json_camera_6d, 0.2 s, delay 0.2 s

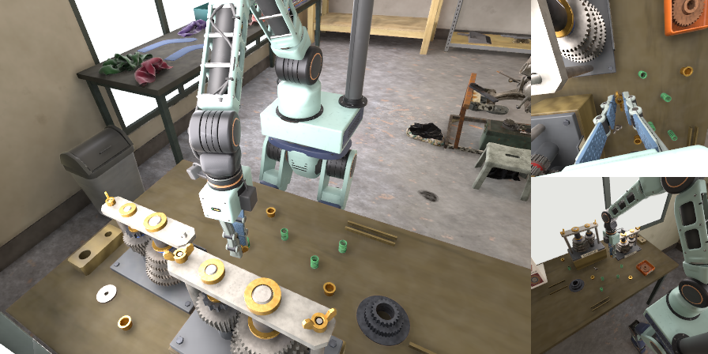R -58 143 685, 7 77 64, 35 -62 70, 17. Base. Camera 649, -7 -76 -64
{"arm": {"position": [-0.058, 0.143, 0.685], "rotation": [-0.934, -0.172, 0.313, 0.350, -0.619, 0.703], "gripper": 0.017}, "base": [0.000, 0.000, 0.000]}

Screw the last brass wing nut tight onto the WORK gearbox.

{"arm": {"position": [-0.102, 0.083, 0.620], "rotation": [-0.911, -0.209, 0.356, 0.406, -0.611, 0.680], "gripper": 0.000}, "base": [0.000, 0.000, 0.000]}
